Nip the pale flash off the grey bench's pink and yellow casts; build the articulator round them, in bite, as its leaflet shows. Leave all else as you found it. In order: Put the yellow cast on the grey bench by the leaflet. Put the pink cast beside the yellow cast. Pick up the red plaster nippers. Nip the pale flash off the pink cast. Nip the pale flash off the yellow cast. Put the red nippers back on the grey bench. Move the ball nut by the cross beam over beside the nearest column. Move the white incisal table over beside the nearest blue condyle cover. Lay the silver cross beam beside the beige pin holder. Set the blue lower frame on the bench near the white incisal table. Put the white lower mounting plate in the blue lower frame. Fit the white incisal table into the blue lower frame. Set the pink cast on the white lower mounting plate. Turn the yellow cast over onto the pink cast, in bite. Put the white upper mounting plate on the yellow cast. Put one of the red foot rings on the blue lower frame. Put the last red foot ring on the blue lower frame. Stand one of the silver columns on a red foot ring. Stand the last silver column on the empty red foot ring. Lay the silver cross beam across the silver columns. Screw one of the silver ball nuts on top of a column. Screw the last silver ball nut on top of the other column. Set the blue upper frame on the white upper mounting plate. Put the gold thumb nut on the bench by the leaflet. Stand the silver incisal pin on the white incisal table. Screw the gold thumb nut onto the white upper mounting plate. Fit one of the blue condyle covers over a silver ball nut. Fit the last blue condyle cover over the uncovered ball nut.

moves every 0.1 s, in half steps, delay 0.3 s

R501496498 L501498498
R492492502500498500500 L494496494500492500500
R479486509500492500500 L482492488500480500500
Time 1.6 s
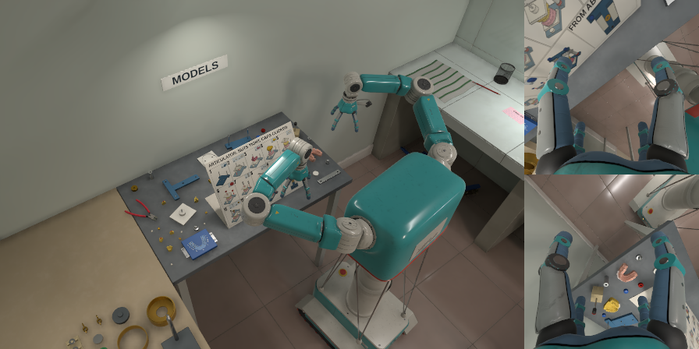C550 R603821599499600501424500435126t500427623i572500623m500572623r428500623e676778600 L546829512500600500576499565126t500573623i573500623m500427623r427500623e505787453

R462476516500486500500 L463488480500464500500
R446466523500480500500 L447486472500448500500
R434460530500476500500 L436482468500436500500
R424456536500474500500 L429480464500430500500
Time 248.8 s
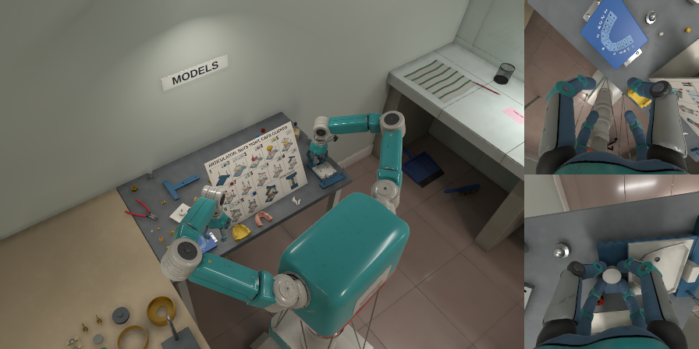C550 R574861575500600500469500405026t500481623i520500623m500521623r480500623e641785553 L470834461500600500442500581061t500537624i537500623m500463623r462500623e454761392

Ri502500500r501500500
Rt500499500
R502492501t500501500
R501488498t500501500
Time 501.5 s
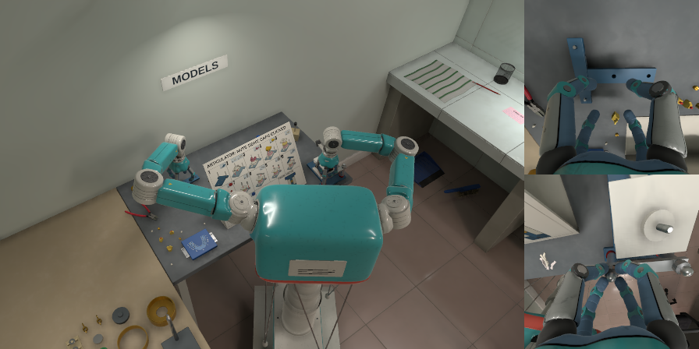C550 R580845542500600500594500467016t500486624i515500623m500515624r485500624e651802535 L427849539500600500520500598058t500536623i536500623m500464624r464500623e414777469

Rt500525482i467500471m500464470r535500471
Rt500522485i471500476m500468474r531500475
R501498498500508500500t500521486i471500477m500468475r531500476
R501498498500544500500
R501500498500586500500
R501500498501604498500
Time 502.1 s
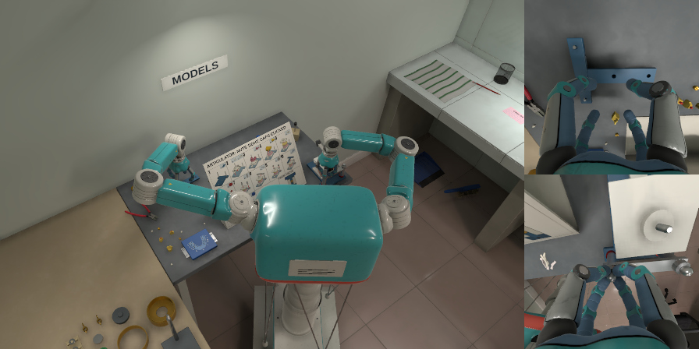C550 R580844542500600500594500466010t500489622i511500622m500512623r488500622e651802535 L427849539500600500520500598058t500536623i536500623m500464623r464500623e414777469

R500498500501608498500t500522485i470500475m500467473r532500474e500492500
R500500500501610498500t500525482i467500471m500464468r535500469
R500500500503610499500t500524482m500465469r535500470
R500498500503608499500t500525482m500464468r535500469
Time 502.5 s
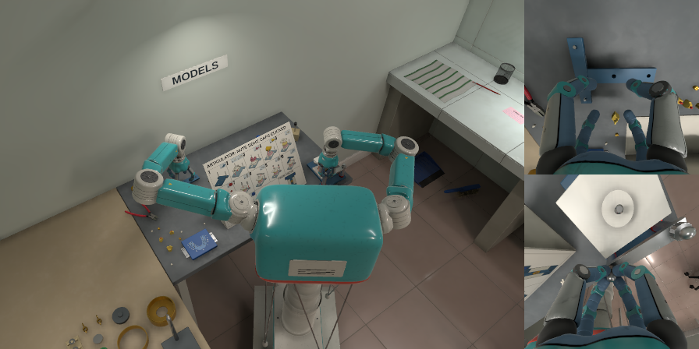C550 R580844542500600500557500418010t500489622i511500622m500512623r488500622e651802535 L427849539500600500520500598058t500536623i536500623m500464623r464500623e414777469

R500498500500602500500t500527479i464500466m500461463r538500465
R500498500500564500500t500528477i463500463m500460460r539500462
R500498500500524500500
hold
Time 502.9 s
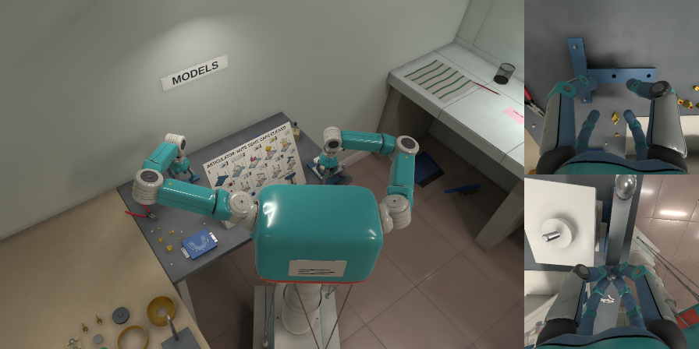C550 R580844542500600500480500402010t500489622i511500622m500512623r488500622e651801535 L427849539500600500520500598058t500536623i536500623m500464624r464500623e414777469

hold
R500502500
R500506500500508500500
R500506500501544498500
R500506500501576498500
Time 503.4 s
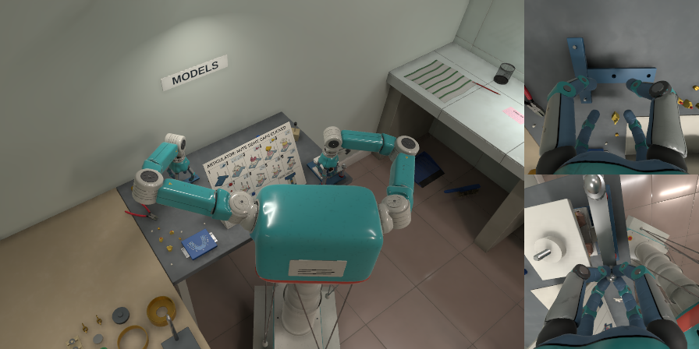C550 R580844542500600500461500408009t500489622i511500622m500512623r488500622e652801535 L427849539500600500520500598058t500536623i536500623m500464624r464500623e414777469

R500506500501560498500
R500506500500524500500
hold
hold
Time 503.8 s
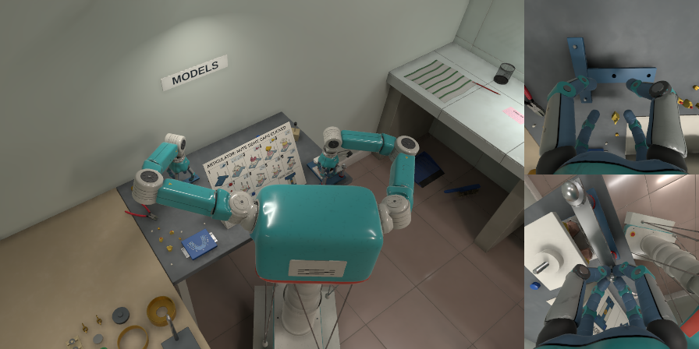C550 R580845542500600500436500423009t500489622i511500622m500512623r488500622e652801535 L427849539500600500520500598058t500536623i536500623m500464623r464500623e414777469

Rt500527479
R500506500500508500500
R500506500500546500500
R500506500501578498500
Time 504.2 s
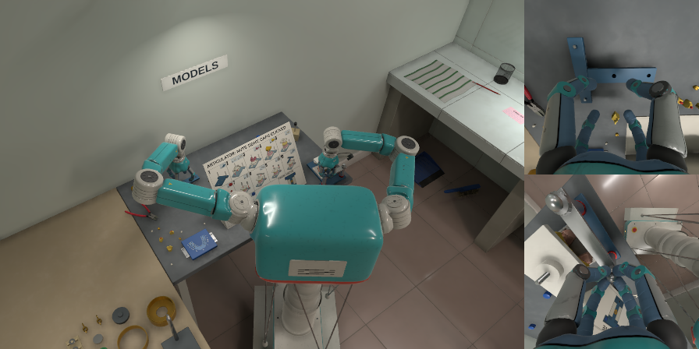C550 R580845542500600500429500430009t500489622i511500622m500512623r488500622e652801535 L427849539500600500520500598058t500536623i536500623m500464623r464500623e414777469

R500506500501560498500
hold
R500506500500506500500
hold
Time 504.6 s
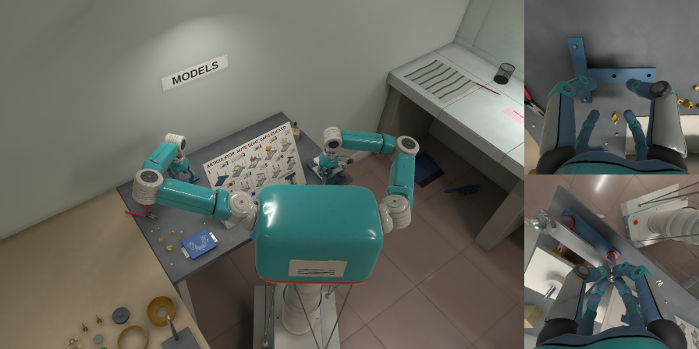C550 R580845542500600500409500459009t500489622i511500622m500512623r488500622e652801535 L427849539500600500520500598058t500536623i536500623m500464623r464500623e414777469

hold
hold
R500506500500508500500
R500506500500546500500
R500506500501580498500
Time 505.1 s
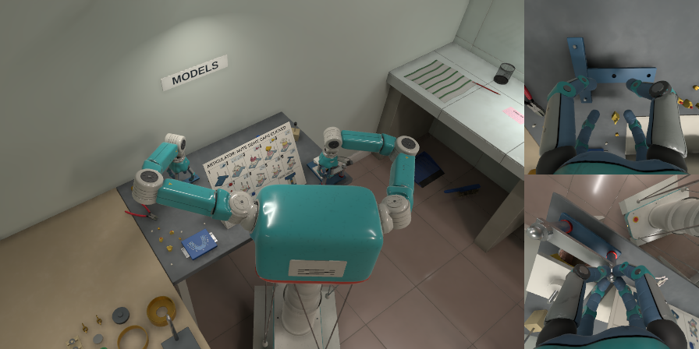C550 R580845542500600500407500463009t500489622i511500622m500512623r488500622e652801535 L427849539500600500520500598058t500536623i536500623m500464624r464500623e414777469

R500506500499560497500e502496501
R500506500498524499500
hold
R500506500500504500500
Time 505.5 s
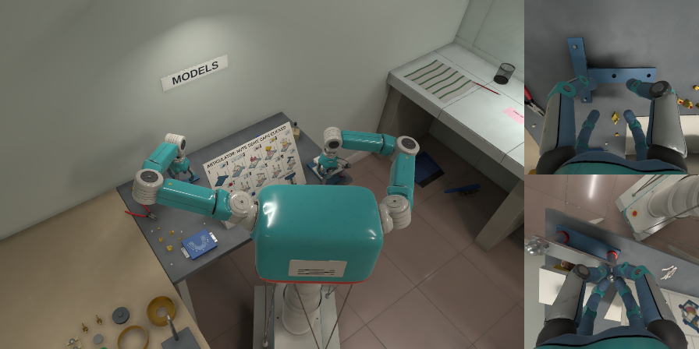C550 R580845542500600500400500492009t500489622i511500622m500512623r488500622e652801535 L427849539500600500520500598058t500536623i536500623m500464624r464500623e414777469

hold
hold
L494506506
L489514512
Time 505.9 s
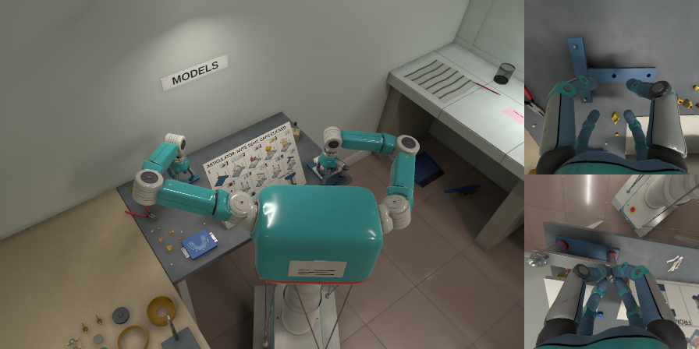C550 R580844542500600500400500502009t500489622i511500622m500512623r488500622e652800535 L427849539500600500520500598058t500536623i536500623m500464623r464500623e414778469

L486524513499498502500
L487530511
L493534508
L498536504
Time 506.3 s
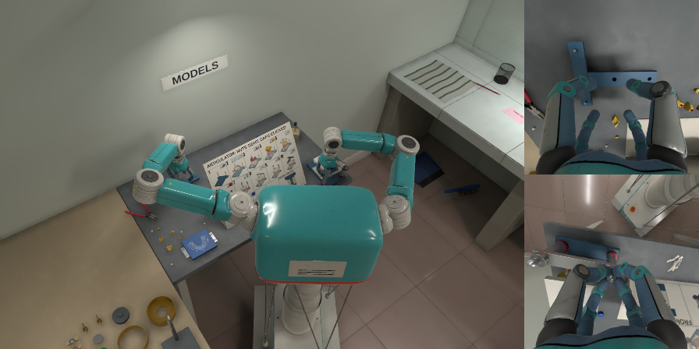C550 R580844542500600500400500502009t500489622i510500622m500512623r488500622e652800535 L426850540500600500520500598058t500536623i536500623m500464623r464500623e415777471

L499532502
Rm499460460 L498524499
Rt499527480m499460460 L498516499e501498510
Rm499460460 L500510500e502494508
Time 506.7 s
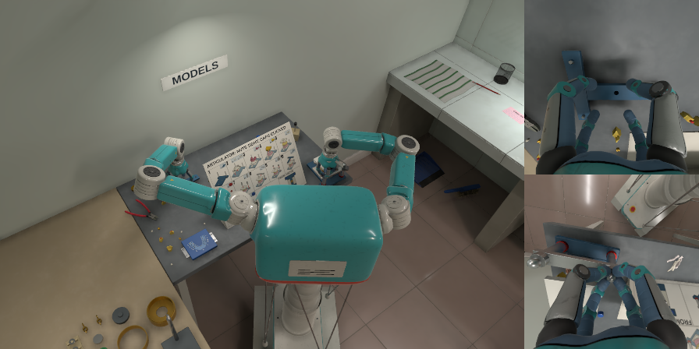C550 R580844542500600500400500502009t500489622i510500622m500512623r488500622e652800535 L424858542500600500519500598058t500536623i536500623m500464624r464500623e415778475

Rt499527480m499460460
Rt499527480m499460460
Rt499527480m499460460
Rt499527480m499460460
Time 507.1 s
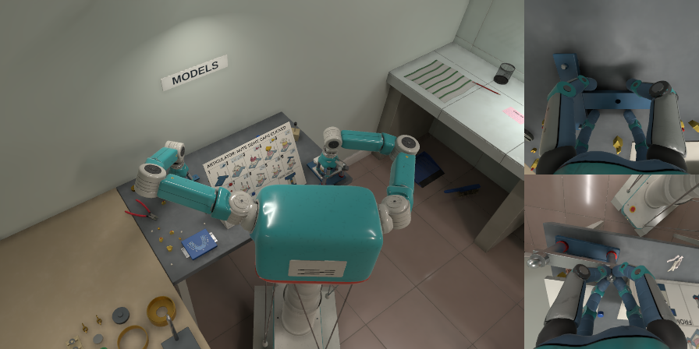C550 R580844542500600500400500503009t500489622i510500622m500512623r488500622e652800535 L424863542500600500519500598058t500536623i536500623m500464623r464500623e415777477

Rt499527480m498460460
Rt499527480m498460460
Rt499527480i463501464m498460459r539501461
Rt499527480i463501464m498460459r539501461 L501498503
Rt499527480i463501464m498460459r539501461
Rt499527480i464501464m498460459r539501461
Rt499527480i463501464m498460459r539501461
Rt499527480i464501464m498460459r539501461
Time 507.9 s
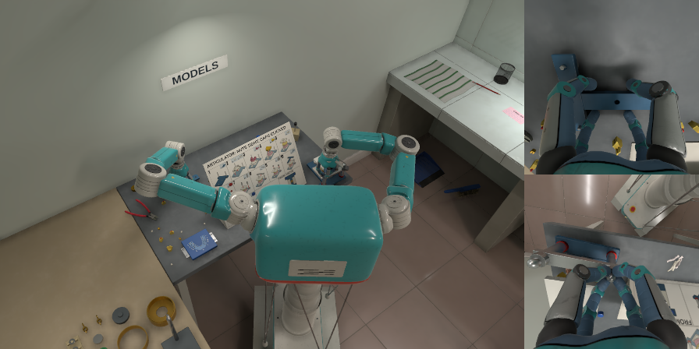C550 R580844542500600500400500503009t500489622i510500622m500512623r488500622e652800535 L424863542500600500519500598058t500536623i536500623m500464624r464500623e415777477

Rt499527480i464501464m498460459r539501461 Lt500495500i495500500m500506500r505500500
Rt499527480i464501464m498460459r539501461
Rt499527480i464501464m498460459r539501461 Lt500495500i495500500m500506500r505500500
Rt499526480i464501464m498460459r539501461 Lt500495500i495500500m500506500r505500500
Rt499526480i464501464m498460459r539501461 Lt500495500i495500500m500506500r505500500
Rt499526480i464501464m498460459r539501461 Lt500495500i495500500m500501500r505500500
Rt499526480i464501464m498460459r539501461 Lt500501500i495500500r505500500
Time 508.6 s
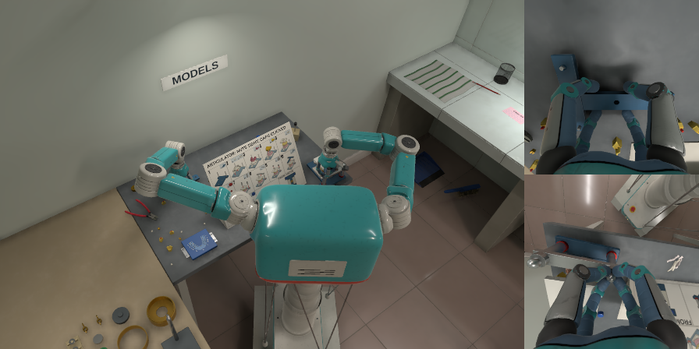C550 R580844542500600500400500503009t500489622i510500622m500512623r488500622e652800535 L424863542500600500519500598047t500530623i531500623m500470624r469500623e415777477

Rt499526480i464501464m498460459r539501461 Lt500499499i499500499m500504498r502500499
Rt499526480i464501464m498460459r539501461 Lt500492497i490500496m500515495r511500496
Rt499526481i464501465m498460459r539501461 Lt500485494i481500492m500523491r520500491
Rt499526481i464501465m498460459r539501461 Lt500482492i476500489m500526488r525500488
Rt499526481i464501465m498460459r539501461 L500498500t500483493r523500489
Rt499526481i464501465m498460459r539501461 Lm500524489
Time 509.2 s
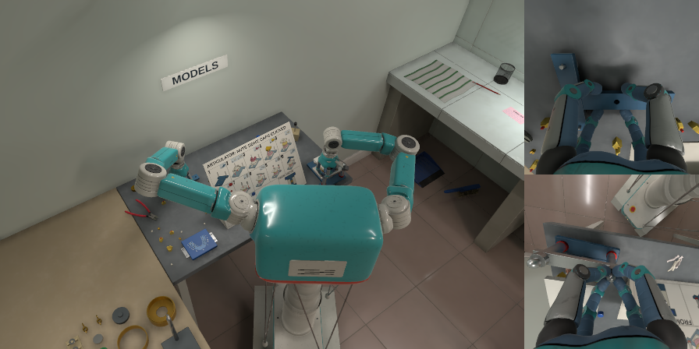C550 R580844542500600500400500503009t500489622i510500622m500512623r488500622e652800535 L424863542500600500519500598039t500526623i526500623m500474623r474500623e415777477

Rt499526481i464501465m498460459r539501461
Rt499526481i464501465m498460459r539501461
Rt499526481i464501465m498460459r539501461
Rt499526480i464501465m498460458r539501460
Rt499526480i464501465m498460458r539501460
Rt499526480i464501465m498460458r539501460
Rt499526480i464501465m498460458r539501460 Le497506496
Rt499526480i464501465m498460458r539501460
Rt499526480i464501465m498460458r539501460 Le496510495
Rt499517489i475501481m498471478r528501479 L500490500
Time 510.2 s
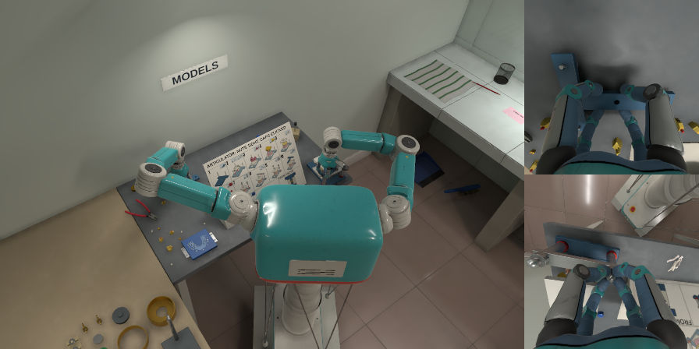C550 R580844542500600500400500503009t500489622i510500622m500512623r488500622e652800535 L424863542500600500519500598036t500525622i525500622m500475623r475500622e415777477

R501504503t500503499i495500498m500494498r506500498 L498478499
Rt500499500i501500500m500501500r499500500 L501460503
R502504501t500498500i502500500m500503500r498500500 L501440503
R500498500i501500499 L501424503
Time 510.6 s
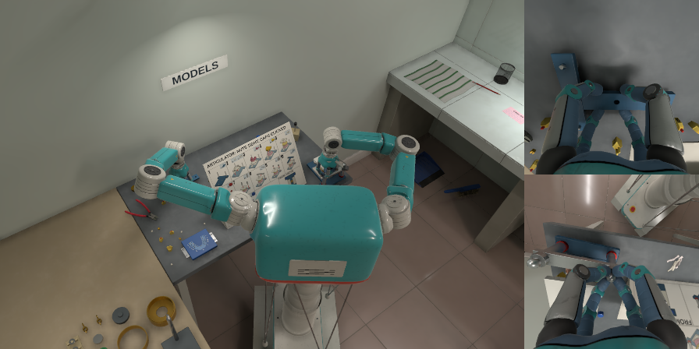C550 R580844542500600500400500503009t500489622i511500622m500511623r488500622e652800535 L424862542500600500519500598036t500525622i525500622m500475623r475500622e415779476

R501482498 L504408505
R505460498r499500500 L506400506
R521442500i501500500m500502500 L512396504
R540438501t500498500i502500501r498500500e538450484 L518398505
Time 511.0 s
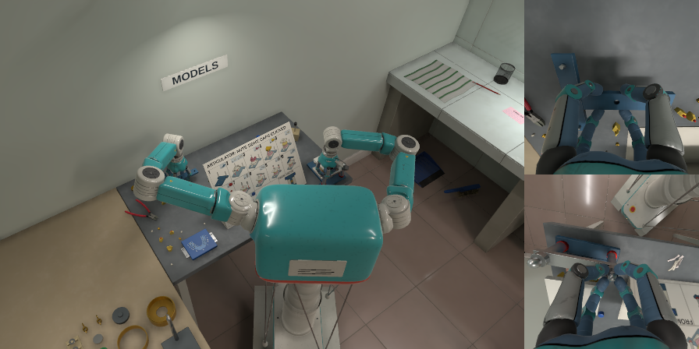C550 R580844542500600500400500503015t500486622i514500622m500515623r486500623e652800535 L424851543500600500519500598036t500525622i525500622m500475623r475500622e415777473

R569448503i503500501e562448470 L524398506e502496505
R588462504t500498501 L530400507500498500500e507486520
R597474505t500498501i502500501m500501500 L537406507498490499500e511478526
R600482504 L545404509500482500500e513474530
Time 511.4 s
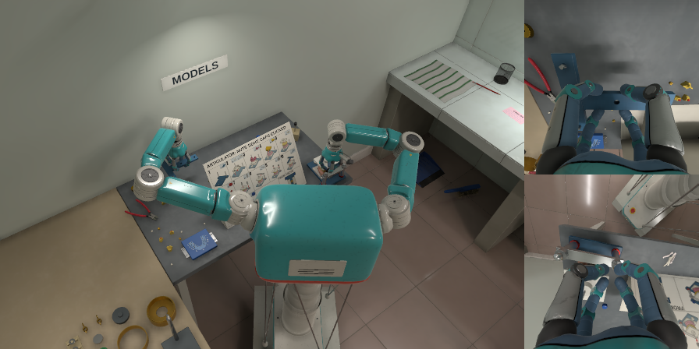C550 R584834542500600500400500503017t500486622i514500622m500516623r485500623e655792534 L426829544500600500519500598036t500525622i525500622m500475623r475500622e415775472

R602488505 L551410507500476500500
R602490505 L560414507500472500500
R602494505 L566422508500470500500
R596496504 L573428508500472500500i477501489m501523489r522501490
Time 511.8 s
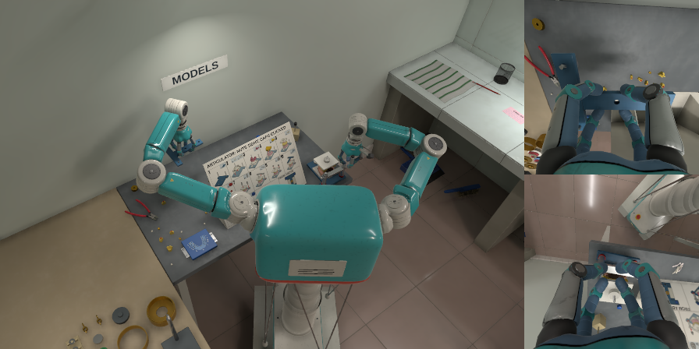C550 R604828544500600500400500503020t500483623i517500623m500517623r484500623e673788523 L434809546500600500512500599036t500525622i525500622m500475623r475500622e417771477

R584498504 L579434506500472500500i477501489m501523489r522501490
R569498503 L583440506500470500500i477501489m501523489r522501490e535462540
R551498502500500500500 L588448506500470500500i477501489m501523489r522501489
R536498501 L592454506500470500500i477501489m501523489r522501489
